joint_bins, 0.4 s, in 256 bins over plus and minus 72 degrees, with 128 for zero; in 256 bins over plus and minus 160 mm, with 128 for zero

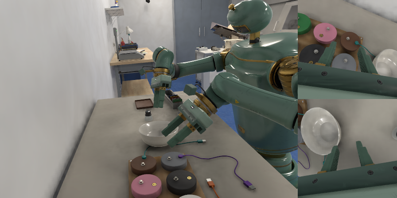R joints 92 18 -62 100 -142 111 25, 542 15 111, 21 37 -90, 28 -91 -31, 40. L joints 79 74 -60 135 -164 89 44, 551 314 117, 79 5 -61, 11 -99 6, 50. Torso joints 207. Camera 641 867 419, -7 -95 -31, -99 10 -8

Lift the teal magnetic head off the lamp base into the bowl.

128 123 126 120 127 126 127 93 154 118 103 120 128 142 136 116 128
